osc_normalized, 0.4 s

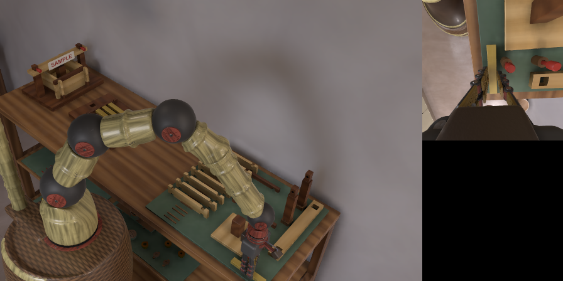R 370 -468 840, 0 1 -100, 100 0 0, 21. Base. Camera -428 -868 2161, 60 45 -66, 64 -77 5

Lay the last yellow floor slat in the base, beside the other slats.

[-0.060, 0.007, 0.173, 0.000, 0.000, 0.000, 0.83, 0.000, 0.000, 0.000]
